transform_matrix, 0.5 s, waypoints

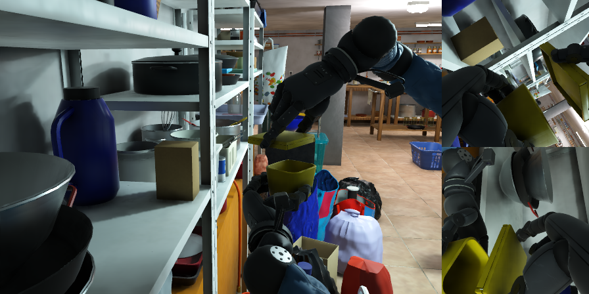R 542 -79 194, 46 -34 -82, 64 76 5, 59, tips 17 -5 124, 28 97 125, 6 45 63, -14 43 56. L 531 -71 99, -56 -81 17, -82 57 0, 57, tips 17 -12 124, 27 -86 125, 6 -84 125, -13 -42 57. Camera 542 595 321, 16 -96 -22, -99 -16 -1
right matrix: -0.609 0.644 0.464 0.542 0.547 0.764 -0.342 -0.079 -0.574 0.046 -0.817 0.194; gripper: 0.059; thumb: 0.017 -0.005 0.124; index: 0.028 0.097 0.125; middle: 0.006 0.045 0.063; ring: -0.014 0.043 0.056
left matrix: 0.095 -0.820 -0.564 0.531 0.141 0.572 -0.808 -0.071 0.985 -0.002 0.170 0.099; gripper: 0.057; thumb: 0.017 -0.012 0.124; index: 0.027 -0.086 0.125; middle: 0.006 -0.084 0.125; ring: -0.013 -0.042 0.057

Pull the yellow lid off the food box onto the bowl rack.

right matrix: -0.649 0.585 0.487 0.655 0.500 0.810 -0.307 -0.059 -0.574 0.044 -0.818 0.169; gripper: 0.044; thumb: 0.021 0.032 0.124; index: 0.024 0.057 0.123; ring: -0.013 0.043 0.056
left matrix: 0.097 -0.821 -0.563 0.480 0.142 0.571 -0.809 -0.071 0.985 -0.001 0.172 0.051; gripper: 0.042; thumb: 0.021 -0.048 0.115; index: 0.025 -0.065 0.123; middle: 0.006 -0.066 0.121; ring: -0.013 -0.041 0.057
